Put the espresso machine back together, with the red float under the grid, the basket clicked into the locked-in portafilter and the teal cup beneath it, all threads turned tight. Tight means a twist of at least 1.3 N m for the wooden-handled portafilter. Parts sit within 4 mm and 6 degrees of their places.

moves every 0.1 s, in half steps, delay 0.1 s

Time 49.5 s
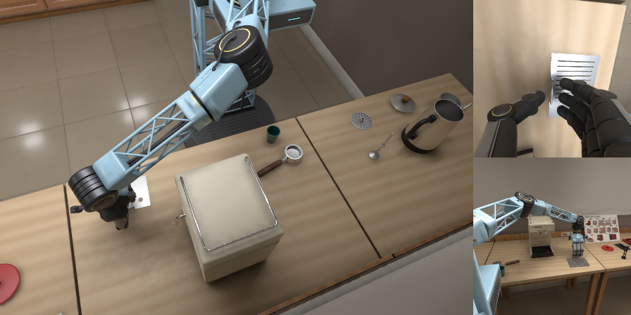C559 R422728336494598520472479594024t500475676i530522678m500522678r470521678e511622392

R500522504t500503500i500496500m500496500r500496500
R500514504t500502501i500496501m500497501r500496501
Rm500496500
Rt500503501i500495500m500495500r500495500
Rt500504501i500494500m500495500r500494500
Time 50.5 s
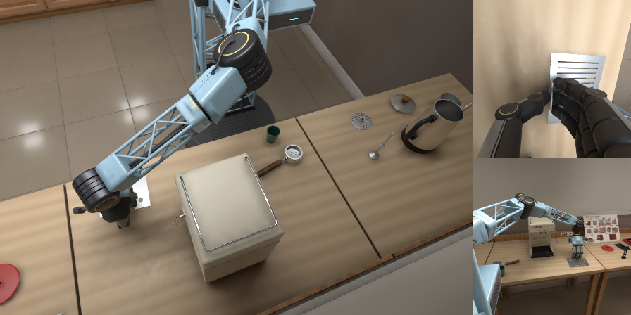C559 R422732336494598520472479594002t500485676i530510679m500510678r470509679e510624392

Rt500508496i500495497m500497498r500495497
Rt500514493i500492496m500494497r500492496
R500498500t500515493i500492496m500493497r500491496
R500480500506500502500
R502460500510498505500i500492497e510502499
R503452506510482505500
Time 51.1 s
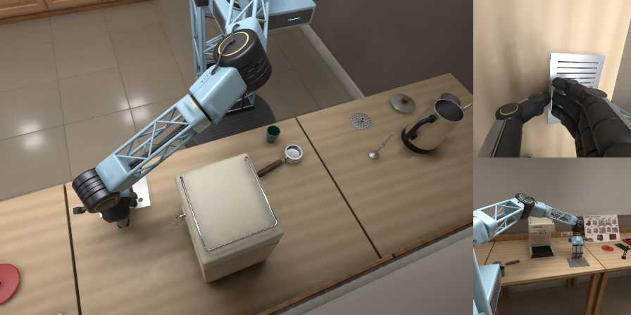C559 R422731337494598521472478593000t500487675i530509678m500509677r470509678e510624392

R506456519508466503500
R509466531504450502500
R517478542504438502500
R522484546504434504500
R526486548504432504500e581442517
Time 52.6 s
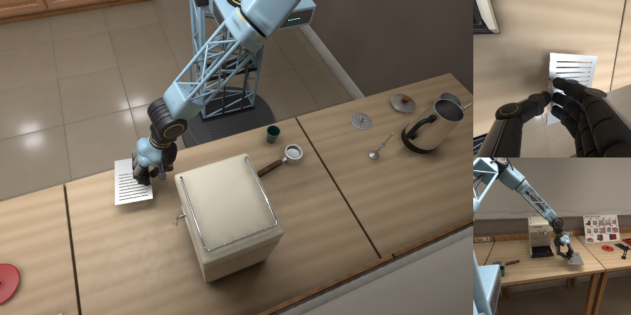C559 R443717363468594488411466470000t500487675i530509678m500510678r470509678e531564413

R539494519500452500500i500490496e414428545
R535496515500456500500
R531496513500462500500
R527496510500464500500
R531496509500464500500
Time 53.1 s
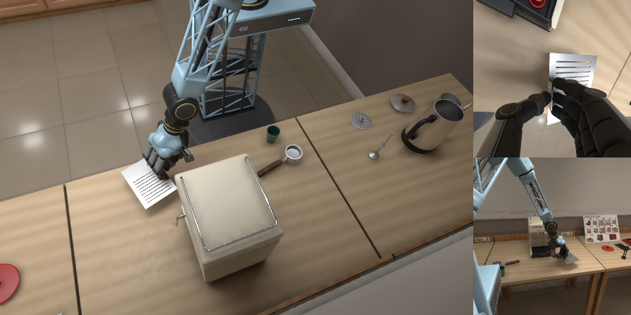C559 R452716367473593477429464440000t500487675i530509678m500509678r470509678e513551422

R532496507498464500500
R534496507498462500500
R534496505498460498500e421486536
R542498503498454498500e423490534
R550498502496446498500e419496533
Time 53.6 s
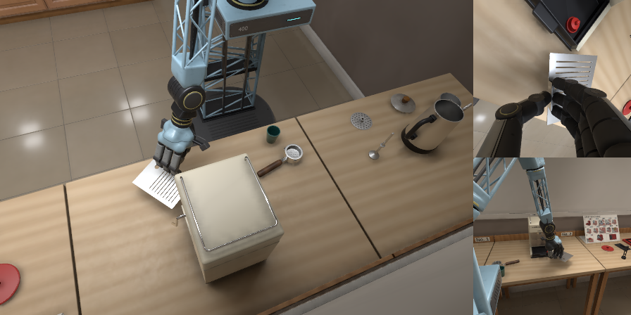C559 R462715369483593468457463417000t500487675i530509678m500509678r470509678e488544434

R554500499496440500500e417502531
R563502491496434500500
R563506485498434498500
R562510479498434498500
R554512474498442498500
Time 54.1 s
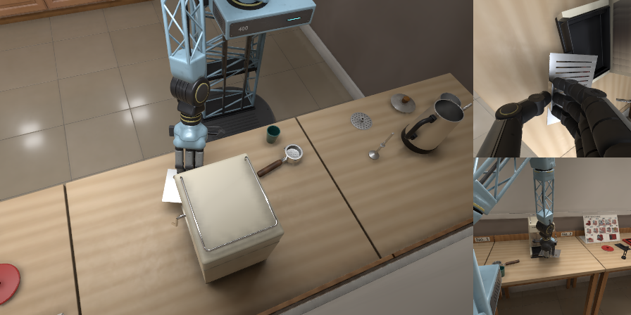C559 R476715367500592462502462408000t500487675i530509678m500509678r470509678e474545438

R541512471498454496500
R526510478498472496500
R509506489498488498500
hold
hold
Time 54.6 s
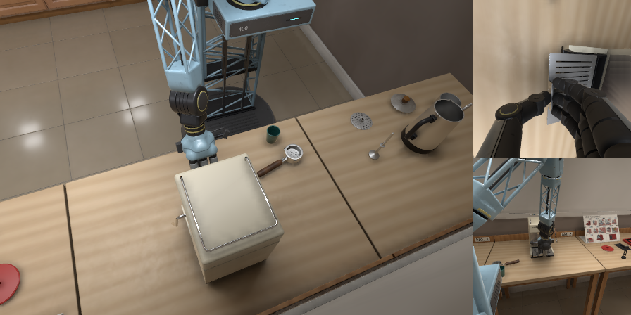C559 R485718361514592463534460415000t500487675i530509678m500509678r470509678e464552438

R500500502
hold
hold
R502500502
hold
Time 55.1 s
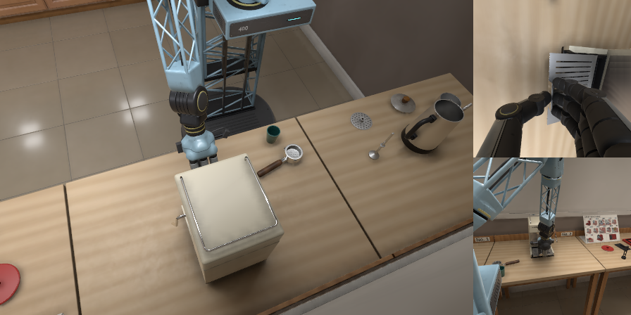C559 R485718361514592463533460414000t500487675i530509678m500509678r470509678e464552438

hold
R500500496
R505500482498500500500
R513502467496500502500
R518502457494500501500
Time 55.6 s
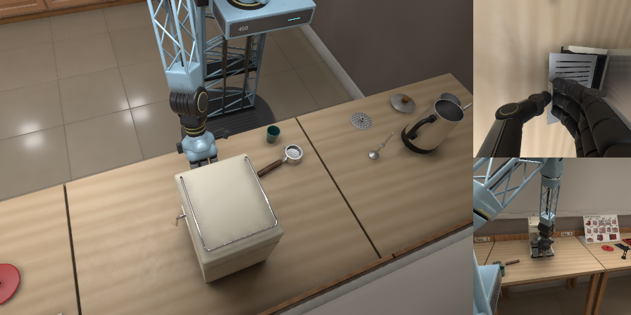C559 R486718360514592463533460415000t500487675i530509678m500509678r470509678e464552437

R518502455494500501500
R516500455494500503500
R515502459494500503500
R512506471
R505510486
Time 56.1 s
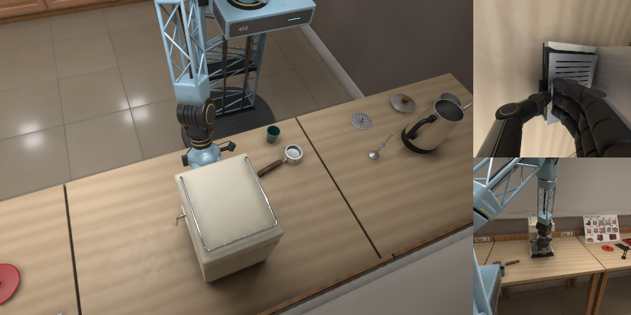C559 R490719348512590459534457416000t500487675i530509678m500509678r470509678e470555431

R502510498
R504506504500500500500
R504502504504500500500
R502500502508500499500
hold
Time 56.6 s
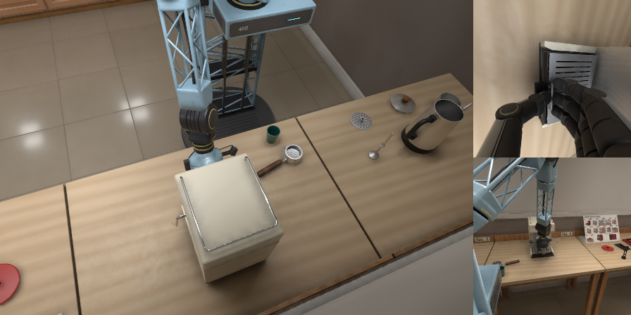C559 R491721347512591459534458416000t500487675i530509678m500509678r470509678e472557428

hold
R500500502500500500500t500513495i500490495m500494498r500490496
R500500500
hold
Rt500509496i500492496m500496498r500492496
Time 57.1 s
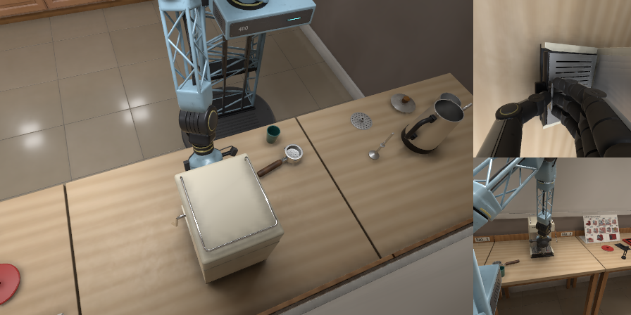C559 R491721347513592462534460415000t500487675i530509678m500510678r470509678e473557428

R498502500502500498500t500507498i500493497m500497499r500493497
Rt500505498i500494497m500498499r500494497
Rt500503499i500495497m500498499r500495497
Rt500502500i500495498m500498499r500495498
Rt500501500m500498499
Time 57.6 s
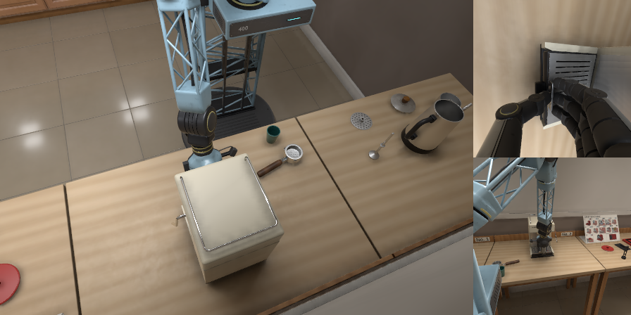C559 R491721347513592463534461414001t500487675i530510678m500511678r470510678e472557428

R500500500500500500500i500497499m500499500r500497499
R500498500t500501500i500499500m500499500r500499500
R500496500t500499500i500501500m500501500r500500499
Rr500501500
Rt500499499i500501499r500501499
R500498500t500499500m500501500r500501500
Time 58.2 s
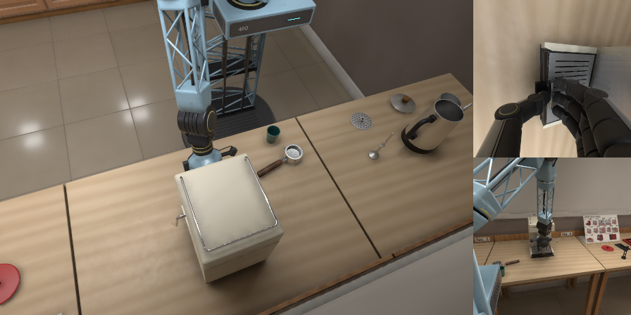C559 R491721347513592463534461414004t500485675i530511679m500512678r470511679e473557428

Rt500496500i500505500m500505500r500504500
Rt500496500i500506500m500506500r500506500
Rt500497500m500504500
R498500500t500498501
hold
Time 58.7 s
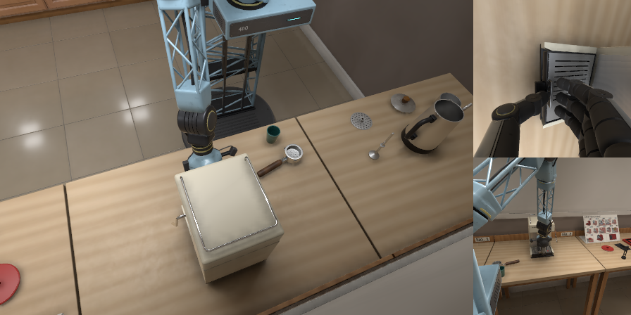C559 R491721347513592463534461414012t500482675i530517678m500517678r470517678e472557428

hold
hold
R497480510502496498500
R494464522502490498500t500497501i500501500m500502500r500501500
R496468530502478494500t500494500i500505500m500505500r500504500
R503484532505464490500t500491500i500508500m500508500r500508500e416512541
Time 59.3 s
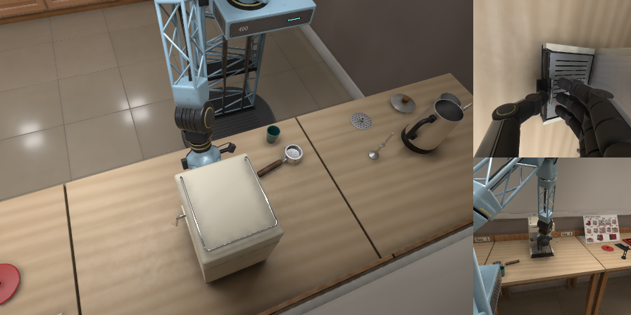C559 R490716350516592465538461416015t500480676i530518678m500518678r470518678e467554434

R507494533505456486500t500489500i500510500m500510500r500510500e402530540
R513496533501452484500t500489500i500511500m500511500r500511500e394542541
R517498534498450482500t500488500i500512500m500512500r500512500e392556539
R519500534496448480500t500488500i500512500m500512500r500512500e390568541
R525500538490442477500t500488500i500512500m500512500r500512500e386582545
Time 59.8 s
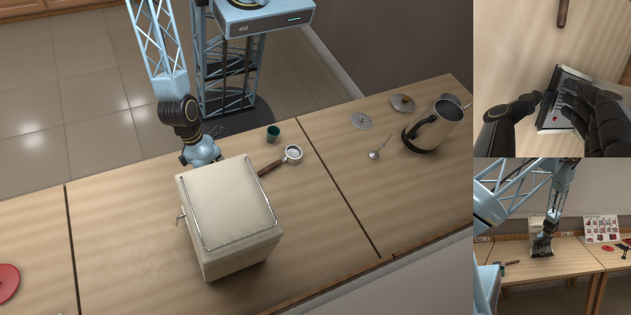C559 R493714358536590476561458433041t500467676i530532678m500531678r470531678e447561442

R530500545484440475500t500488500i500511500m500512500r500511500e386596547
R532500547478438472500t500489500i500510500m500510500r500510500e389606551
R536500549472440472500e395616555
R540500553466444473500e405620560
R541500558460448475500e417620561
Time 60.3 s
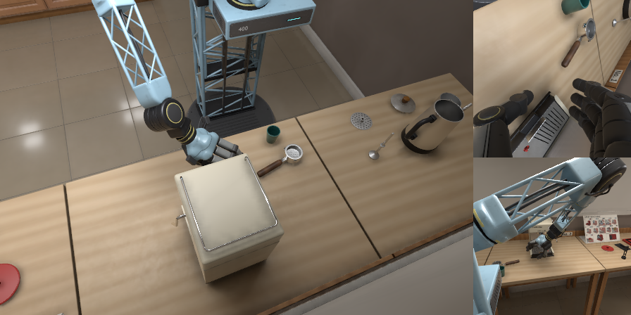C559 R502714370563577489575437480073t500451676i530547678m500547679r470547679e421584454

R543500562456450476500
R545500566450454478500
R546500570445460483500
R548498570443464489500
R550494572440466495500
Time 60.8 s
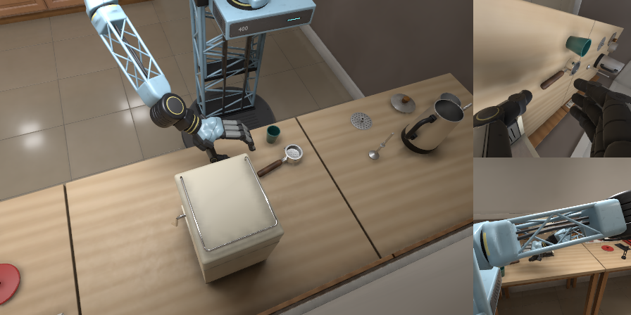C559 R514714386579561491558430541076t500450676i530548678m500548678r470548678e402613472

R550494574440468501500
R550494576439470507500
R552496575441468515500
R550498572444468521500
R549502564452470522500
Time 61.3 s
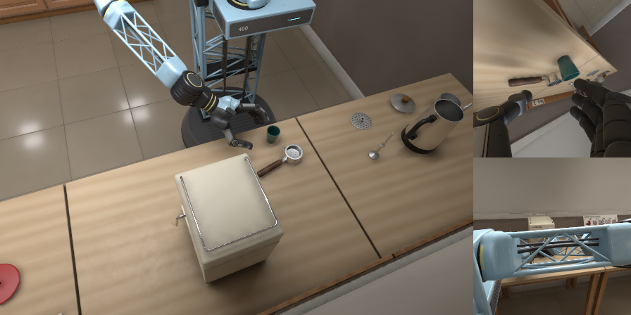C559 R529713407579559482539474589076t500449676i530548678m500548678r470548678e398616485

R544510548464474519500
R532512529479482514500
R515508511491490507500
hold
hold
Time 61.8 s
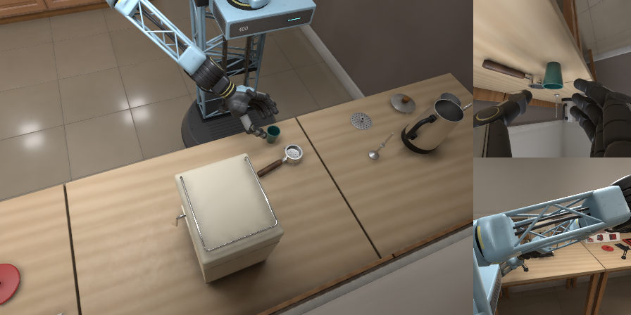C559 R537715416574564481524501597076t500449676i530548678m500548678r470548678e404603474

R500500500
R506508500t500501500i500499500m500499500r500499500
R516524497t500504500i500498500m500498500r500498500
R525536494t500501500i500499500m500499500r500499500
R527538494t500504500i500498500m500498500r500498500
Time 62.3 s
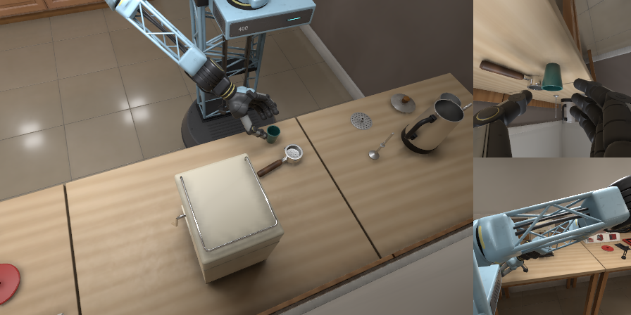C559 R538717415574564481524500597074t500450676i530548678m500548678r470548678e405603470

R522534496t500500499i500499500m500499500r500499500
R520532496
R518526496t500503500i500497500m500497500r500497500
R512516497t500506500i500494500m500494500r500494500
R506508499t500510500i500491500m500491499r500491499
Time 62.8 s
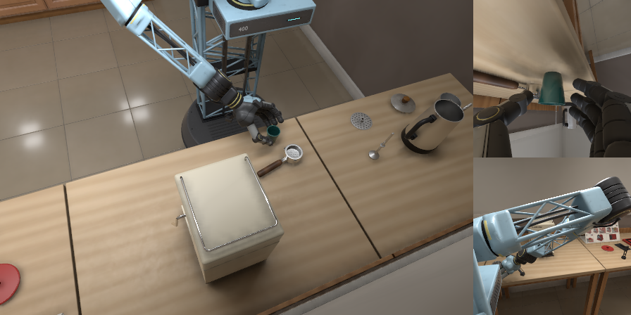C559 R544726414574564481524500597071t500452676i530546678m500546679r470546679e412604455

Rt500511500i500489500m500489500r500489500
R500500502502500500500t500512500i500488500m500488500r500488500
Rt500512500i500488500m500488500r500488500
Rt500502500i500499500m500499500r500499500
Rt500502499i500501499m500499499r500501499
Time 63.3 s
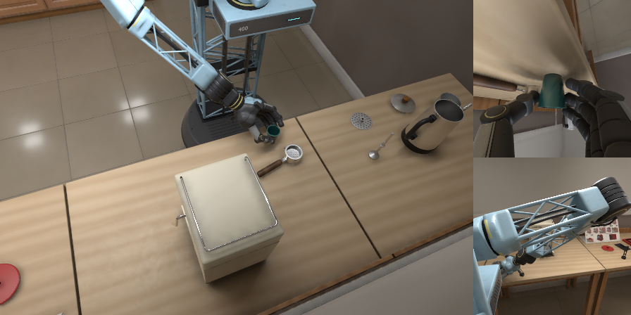C559 R545727414574564482524499597044t500465676i530531678m500533679r470531678e413604454

Rt500505498i500501499m500497498r500501499
Rt500506498m500496498
Rt500507499i500497500m500493499r500497500
Rt500506499
Rm500492499
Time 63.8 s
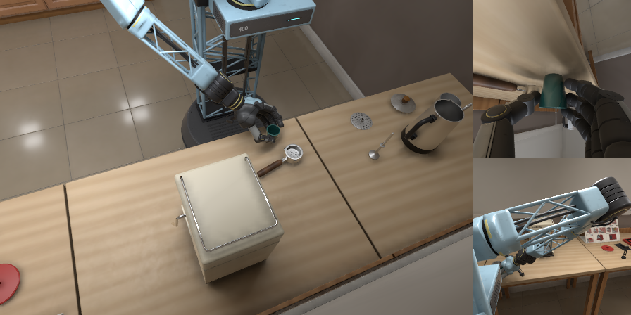C559 R545727414574564482524499597044t500468675i530530677m500535678r470530677e413604454

R495494492500504500500t500506499i500498500m500491499r500497500
R482482478500510500500
R465474459500518500500t500507498m500490498
R447474437500526500500
R434478420500532500500
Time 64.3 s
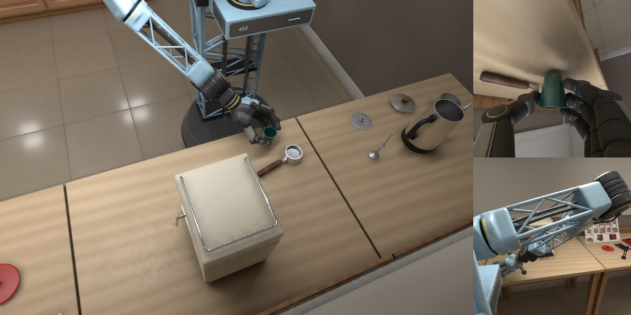C559 R538723406572565473536499593043t500467676i530528677m500534679r470528678e412598458

R425482413500536500500
R421480413500540500500e515448511
R421478413498542502500e524442502
R421476415498542502500e528440496
R419476417500542500500e533440493
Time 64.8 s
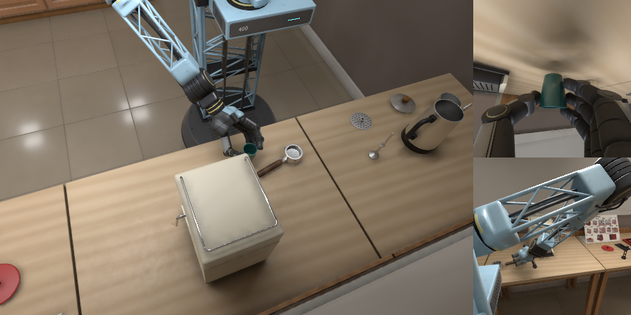C559 R519718385560565452563499578043t500468676i530528677m500534679r470528678e414589462

R419474417500542500500e537438487
R418472419500542502500e544440484
R420472421498540502500e546442480
R426474426498538502500e546450476
R439480433500532502500
